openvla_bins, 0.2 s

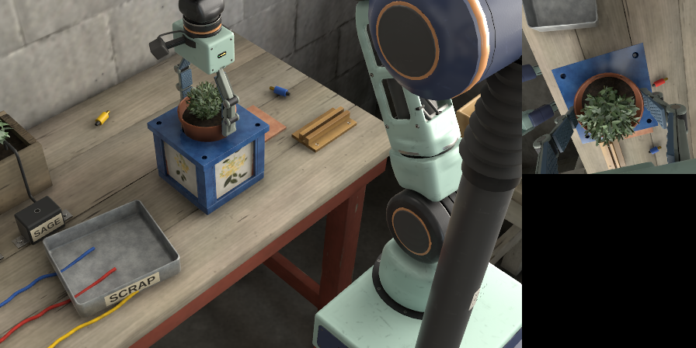R -98 -114 1348, -1 71 70, -68 -51 52, 106. Base. Camera 1025, 0 -72 -70

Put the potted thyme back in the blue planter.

128 134 133 128 128 128 182 128 128 128
